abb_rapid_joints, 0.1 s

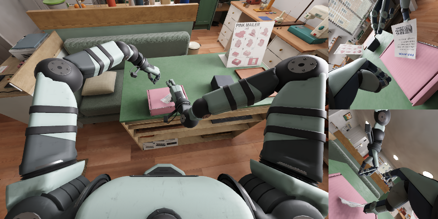R joints 117 24 51 134 28 81 -27, 503 -32 1018, 69 20 -70, 67 19 72, 81, tips 16 -7 103, 20 88 105, 6 90 105, -9 34 55. L joints 112 15 51 61 25 -49 -95, 605 54 986, 0 0 -100, -16 99 0, 0, tips 7 -36 102, 18 -36 103, 2 -43 106, -11 -42 102. Torso joints 722. Base. Head 0 57. Camera 125 0 1441, 54 0 -84, 0 -100 0
T_ROB_R: MoveAbsJ [117.3,23.6,51.5,133.6,27.8,81.1,-26.5], vmax, fine, tool0;
T_ROB_R: g_MoveTo 80.6;
T_ROB_R: Set_thumb [16.2,-6.5,102.7];
T_ROB_R: Set_index [19.7,87.8,104.8];
T_ROB_R: Set_middle [5.5,89.6,105.1];
T_ROB_R: Set_ring [-8.6,34.0,55.3];
T_ROB_L: MoveAbsJ [112.3,15.2,51.1,60.9,24.9,-48.6,-95.0], vmax, fine, tool0;
T_ROB_L: g_MoveTo 0.0;
T_ROB_L: Set_thumb [7.4,-36.0,102.3];
T_ROB_L: Set_index [17.5,-36.1,103.3];
T_ROB_L: Set_middle [1.8,-43.2,106.3];
T_ROB_L: Set_ring [-10.5,-41.9,102.0];
Set_torso [722.1];
Set_base [0.0,0.0,0.0];
Set_head [-0.1,57.3];

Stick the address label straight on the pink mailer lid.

T_ROB_R: Set_thumb [15.2,-6.5,102.7];
T_ROB_R: Set_index [19.8,89.5,104.7];
T_ROB_R: Set_middle [5.5,90.1,105.4];
T_ROB_R: Set_ring [-7.7,34.0,55.4];
T_ROB_L: Set_thumb [7.9,-36.0,102.5];
T_ROB_L: Set_index [18.3,-38.8,104.0];
T_ROB_L: Set_middle [2.1,-40.1,104.4];
T_ROB_L: Set_ring [-10.5,-42.4,102.1];
